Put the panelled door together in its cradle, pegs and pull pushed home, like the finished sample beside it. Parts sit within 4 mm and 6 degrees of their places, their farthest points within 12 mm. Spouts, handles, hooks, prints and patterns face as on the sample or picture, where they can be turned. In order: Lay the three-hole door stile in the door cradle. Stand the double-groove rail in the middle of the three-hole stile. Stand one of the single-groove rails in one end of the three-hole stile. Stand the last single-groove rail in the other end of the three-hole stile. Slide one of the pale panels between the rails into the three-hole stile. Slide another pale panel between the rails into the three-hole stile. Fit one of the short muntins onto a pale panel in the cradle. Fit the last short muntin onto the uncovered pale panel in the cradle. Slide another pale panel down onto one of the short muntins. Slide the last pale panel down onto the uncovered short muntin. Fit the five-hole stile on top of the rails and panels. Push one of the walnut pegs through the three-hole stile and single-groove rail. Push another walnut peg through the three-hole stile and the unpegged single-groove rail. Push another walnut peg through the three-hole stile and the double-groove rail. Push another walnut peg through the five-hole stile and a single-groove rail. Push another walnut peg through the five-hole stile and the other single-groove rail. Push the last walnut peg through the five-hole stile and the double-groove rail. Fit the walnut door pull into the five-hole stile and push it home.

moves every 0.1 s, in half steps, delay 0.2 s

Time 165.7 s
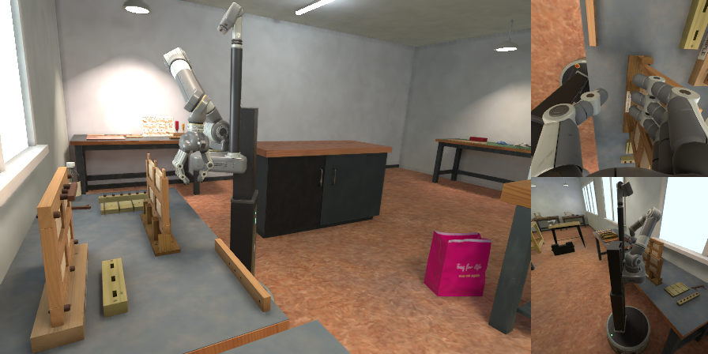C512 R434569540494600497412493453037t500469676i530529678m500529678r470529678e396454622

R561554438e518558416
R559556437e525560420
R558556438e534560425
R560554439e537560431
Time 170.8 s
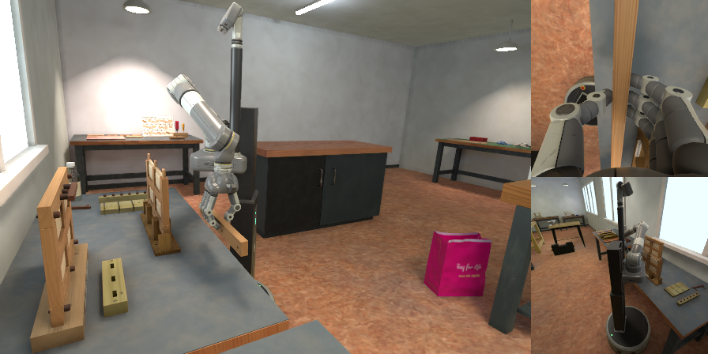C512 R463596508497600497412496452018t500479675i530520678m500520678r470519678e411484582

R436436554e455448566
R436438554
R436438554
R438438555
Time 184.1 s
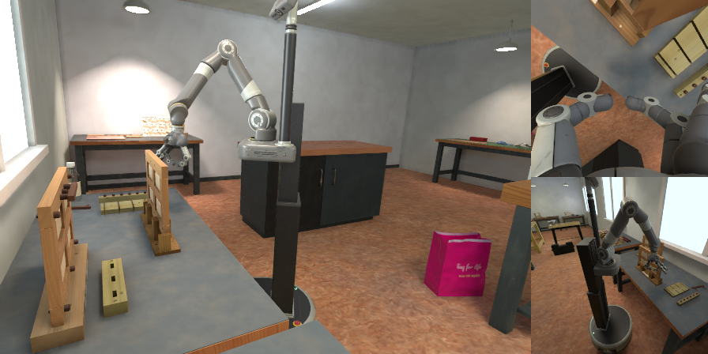C512 R387577639495600502407495536017t500479658i530625657m500519660r470625657e445434674

R426546557501522503500
R424546556501522503500
R424548556501524503500e451556528
R426548557499524502500e452560529
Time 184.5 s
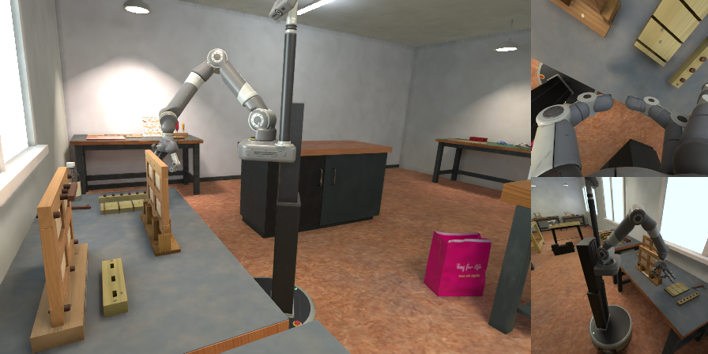C512 R369589655496600503416495554017t500479658i530625657m500519660r470625657e433444679

R427548558499522502500e455560521
R427548556502522501500e456562517
R427548556502522501500
R426548557501522503500
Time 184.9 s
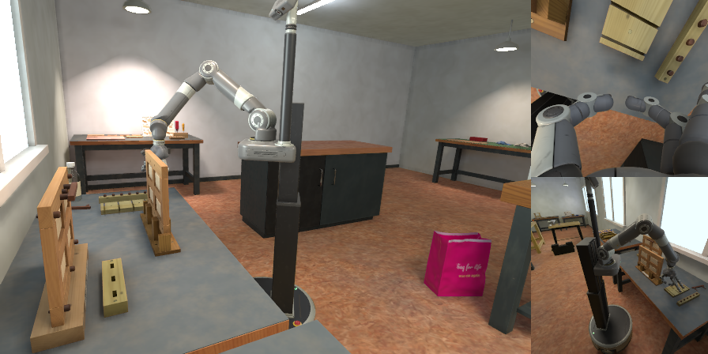C512 R353600668497600503427495569017t500479658i530625657m500519660r470625657e422458685

R426546557501524503500
R427544558501524503500
R430546553501522503500
R438546546499520502500
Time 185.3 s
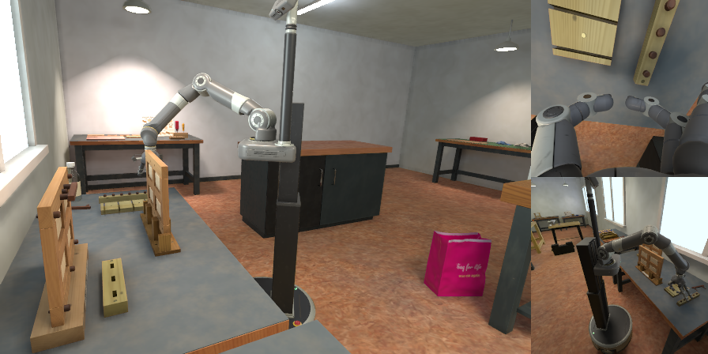C512 R337611681498600504441495581017t500479658i530625657m500519660r470625657e412474689

R459542530499514502500
R478536515501506503500
R491520504
R497506501
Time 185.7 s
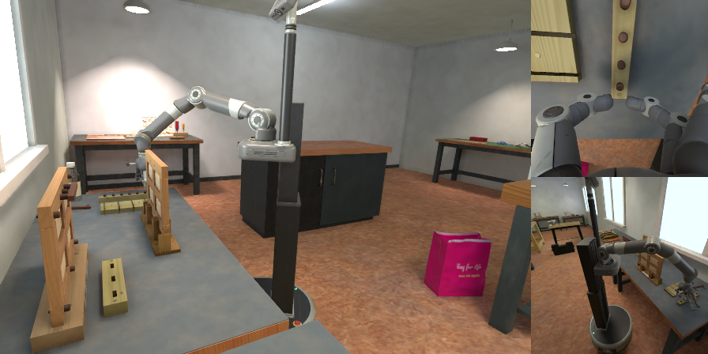C512 R326621690498600504452496588017t500479658i530625657m500519660r470625657e406491690

hold
hold
hold
hold
R501514498
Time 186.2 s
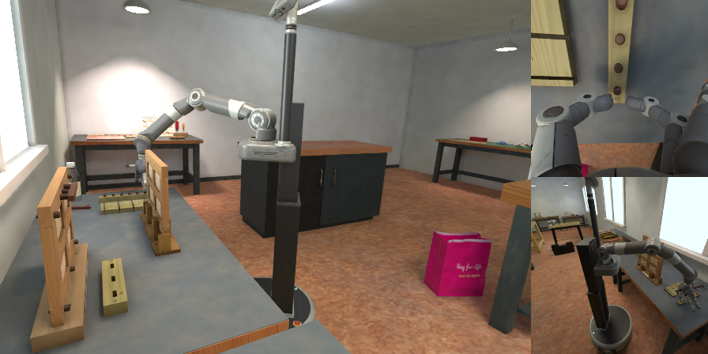C512 R325623690497600504452495588017t500479658i530625657m500519660r470625657e405494690

R499530497501500498500t500504500m500496500
R499534497t500505500m500495500
R501528498t500505500
R502514501t500504500m500495500
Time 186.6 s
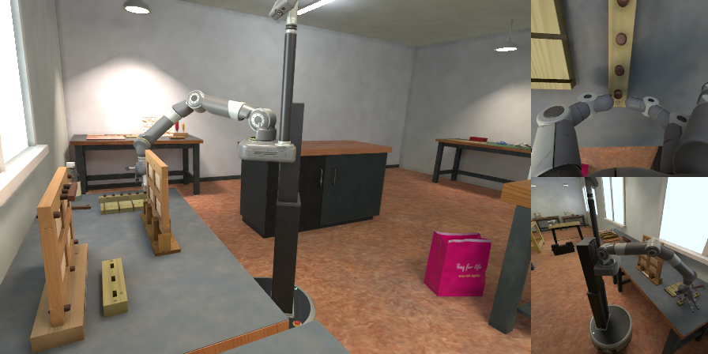C512 R325627690498600505452495587014t500480658i530625657m500518660r470625657e405497689

R500504500t500501500m500499500
Rt500500499i500498501m500497499r500499501
Rt500501498i500496504m500495497r500494505
Rt500502498i500493506r500493506
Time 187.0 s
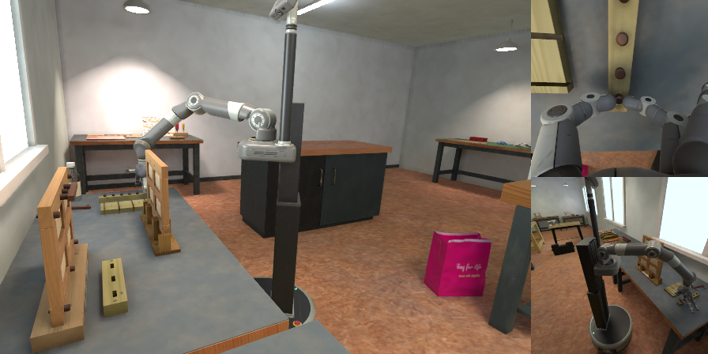C512 R325630690498600505452495588009t500483658i530625657m500515660r470625657e404499689

Ri500492506m500495498r500492506
Rr500492506
Rt500503499i500495504r500493505
Ri500494504r500494504
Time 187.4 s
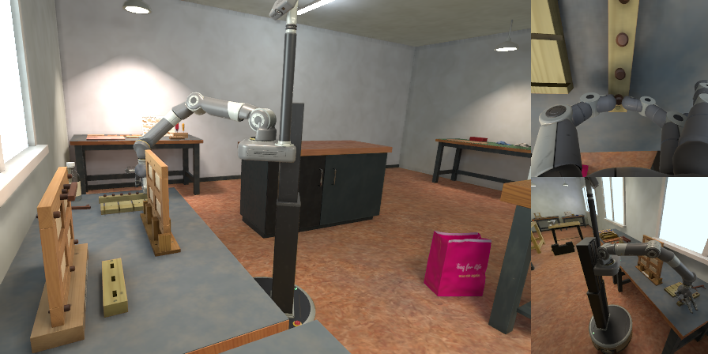C512 R325630689498600505452495587008t500483657i530617664m500514659r470617663e404499689

R502502501i500494504r500495503
R502494501
R502484501i500497502r500497502e505488507
R500472500t500503499i500497502m500494498r500497502e509480509
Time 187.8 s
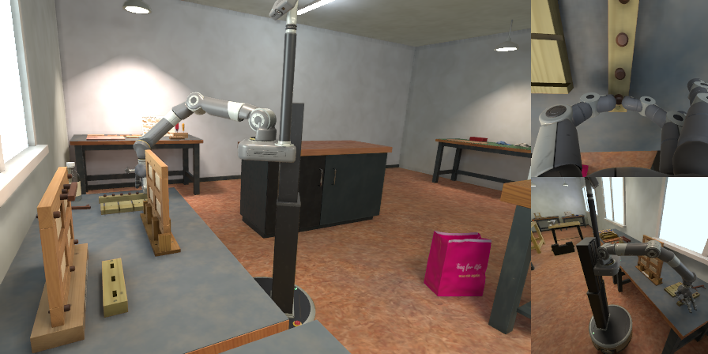C512 R325630690498600505452495587008t500483657i530610668m500514659r470610668e404499689

R500462500t500504498i500496502m500493497r500496503
R506462494498500504500t500505498i500495503r500496503
R515470485495500509500t500506497i500495503m500492496r500495503
R525480475491500516500i500494503m500491495r500495503
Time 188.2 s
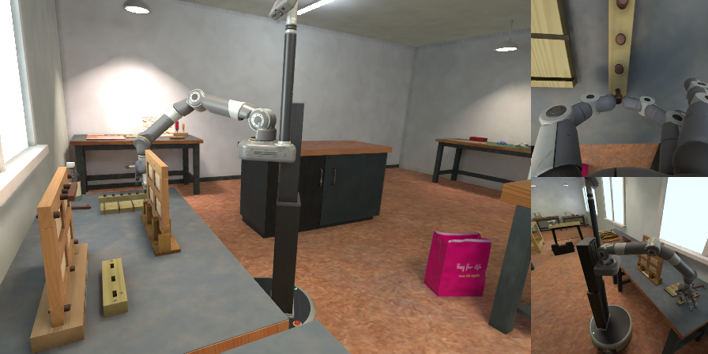C512 R325623689497600505452495588007t500483658i530606670m500513660r470606670e405495690

R534488466486500522500t500506497i500494503m500490495r500495502
R543492458483500527500i500494503r500495502
R548494453483500532500i500495503r500495502
R549496452483500532500r500496502
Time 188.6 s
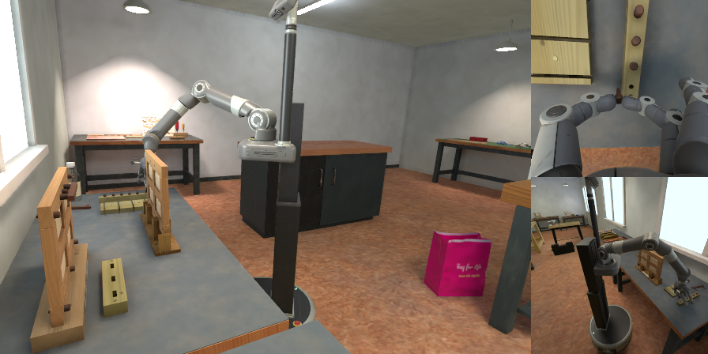C512 R331619683483599497453495588007t500483658i530600674m500513660r470600674e411483694

R547498451482500529500
R547498451482500529500
R547498451481500531500e503480479
R547500451481500531500e499498493
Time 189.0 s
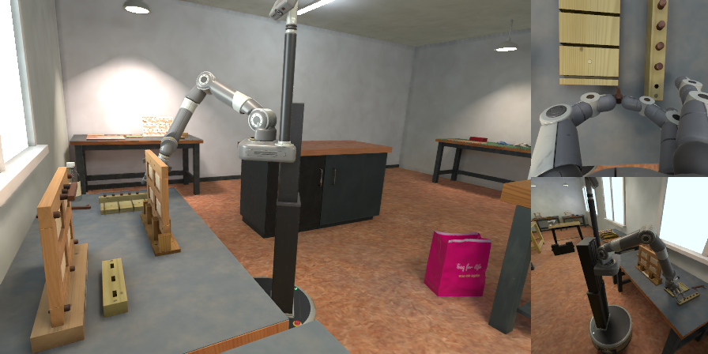C512 R341618672461591485454495589007t500483658i530596676m500513660r470596676e417471695

R547502451483500532500e494514506
R546502450483500532500e492530523
R546502450483500532500e489548537
R546502450482498533500e488566548
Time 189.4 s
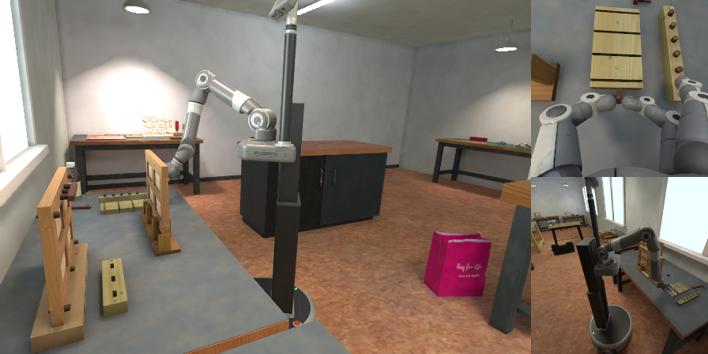C512 R352618660441576474455496589007t500483658i530595676m500513660r470596676e416469692

R544504449480498532500
R543504446480500532500
R544504444482500533500
R544504444482500533500
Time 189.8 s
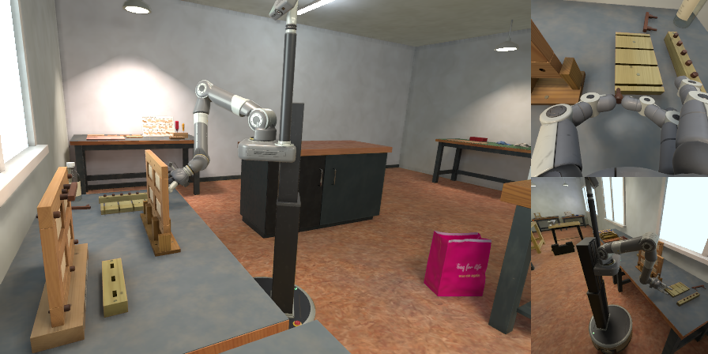C512 R362618649425556465456498590007t500483658i530595676m500513660r470596676e414482701

R541504445481500535500
R539504444481498535500
R536506442480498532500e515638519
R531506444481500531500e516632504
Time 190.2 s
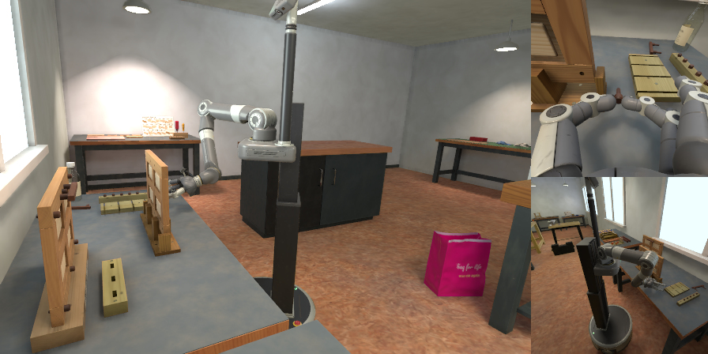C512 R372618637414531459457499590007t500483658i530595676m500513660r470595676e414508713

R521506448484500530500
R509506457488500523500
R498504467491500516500
R495502479
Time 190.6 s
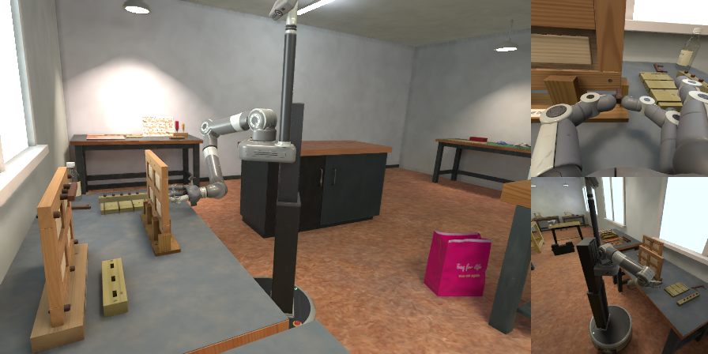C512 R378618625410506457457500590007t500483658i530595676m500513660r470595676e417536715

hold
hold
R491496495499498502500
R483494489
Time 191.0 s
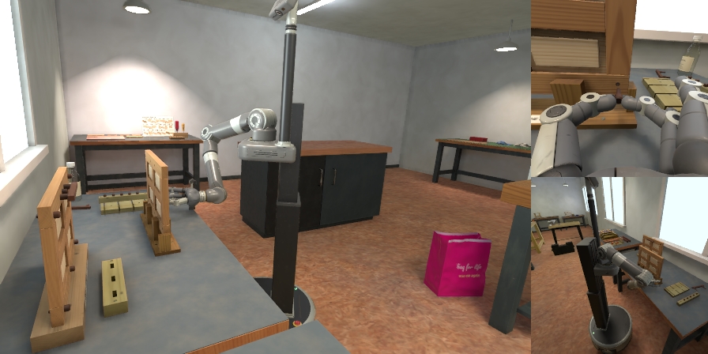C512 R377618621410501457457500590007t500483658i530595676m500513660r470595676e418544713

R482496490
R487498495
R490498497
R490498497
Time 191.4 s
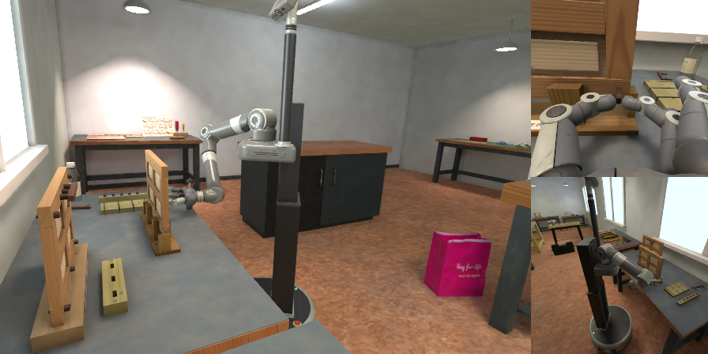C512 R374617619410500456456501590007t500483658i530595676m500513660r470595676e417543712

hold
hold
R487500495t500508496m500488494
R480500491501502503500t500512493i500502499m500482489r500502499
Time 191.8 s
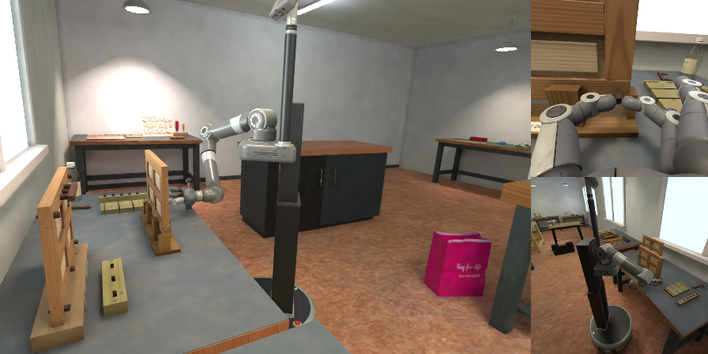C512 R373617619410500456456501590007t500483658i530595676m500513660r470595676e417542711

R475500487t500513493i500501499m500480488r500501500
R472500485i500500499r500499500
R467498485i500499500e487494482
R466498484500502500500e485492481
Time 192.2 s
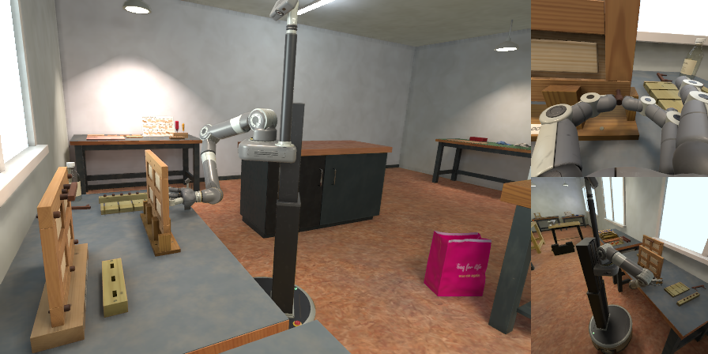C512 R372617618410499456456500590008t500483657i530596676m500514659r470597675e417543710

R466498484
R465498485
R465498485
R467498485500502500500
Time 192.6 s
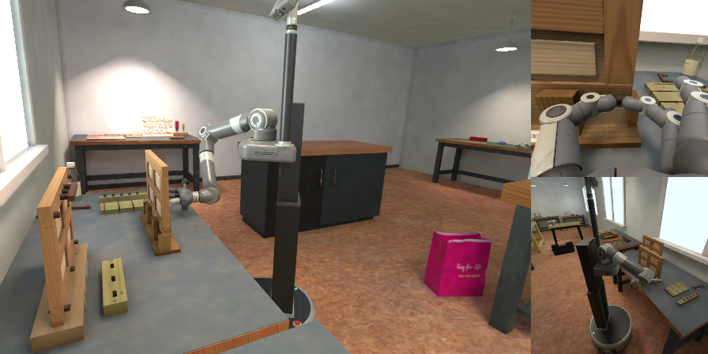C512 R369617616410499457457500590008t500483657i530595676m500514659r470594676e415543708

R473500487
R475500491
hold
hold
